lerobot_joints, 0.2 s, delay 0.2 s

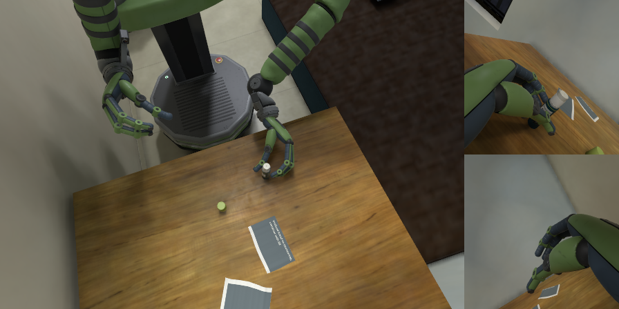R joints -42 61 -39 137 14 -96 74, 626 -90 279, 77 59 -24, 62 -63 47, 44, tips 15 11 146, 23 70 143, 6 70 143. L joints 43 87 40 105 -20 -64 12, 734 120 42, 69 -63 -35, -69 -73 -5, 36, tips 15 -16 147, 23 -68 144, 6 -68 144. Torso joints 517. Camera 934 27 720, -38 2 -93, 30 95 -10
{"right_j1.pos": -42.3, "right_j2.pos": 61.2, "right_j3.pos": -38.8, "right_j4.pos": 136.8, "right_j5.pos": 13.7, "right_j6.pos": -96.4, "right_j7.pos": 73.8, "right_grip.pos": 37, "right_thumb_x.pos": 15.1, "right_thumb_y.pos": 11.4, "right_thumb_z.pos": 146.5, "right_index_x.pos": 23.2, "right_index_y.pos": 70.1, "right_index_z.pos": 143.3, "right_middle_x.pos": 6.3, "right_middle_y.pos": 70.2, "right_middle_z.pos": 143.5, "left_j1.pos": 43.5, "left_j2.pos": 86.8, "left_j3.pos": 39.7, "left_j4.pos": 104.9, "left_j5.pos": -20.2, "left_j6.pos": -63.9, "left_j7.pos": 11.9, "left_grip.pos": 31, "left_thumb_x.pos": 14.8, "left_thumb_y.pos": -16.4, "left_thumb_z.pos": 146.9, "left_index_x.pos": 23.4, "left_index_y.pos": -67.6, "left_index_z.pos": 143.7, "left_middle_x.pos": 6.2, "left_middle_y.pos": -67.9, "left_middle_z.pos": 144.1, "t1.pos": 517.0}

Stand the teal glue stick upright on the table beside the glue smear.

{"right_j1.pos": -42.3, "right_j2.pos": 61.2, "right_j3.pos": -38.8, "right_j4.pos": 136.8, "right_j5.pos": 13.7, "right_j6.pos": -96.5, "right_j7.pos": 73.8, "right_grip.pos": 37, "right_thumb_x.pos": 15.3, "right_thumb_y.pos": 11.1, "right_thumb_z.pos": 145.6, "right_index_x.pos": 23.1, "right_index_y.pos": 70.2, "right_index_z.pos": 143.3, "right_middle_x.pos": 6.3, "right_middle_y.pos": 70.1, "right_middle_z.pos": 143.5, "left_j1.pos": 45.9, "left_j2.pos": 83.0, "left_j3.pos": 39.2, "left_j4.pos": 110.5, "left_j5.pos": -18.9, "left_j6.pos": -65.0, "left_j7.pos": 10.7, "left_grip.pos": 43, "left_thumb_x.pos": 14.9, "left_thumb_y.pos": -7.9, "left_thumb_z.pos": 145.9, "left_index_x.pos": 23.4, "left_index_y.pos": -73.8, "left_index_z.pos": 143.8, "left_middle_x.pos": 6.2, "left_middle_y.pos": -74.0, "left_middle_z.pos": 144.1, "t1.pos": 517.1}
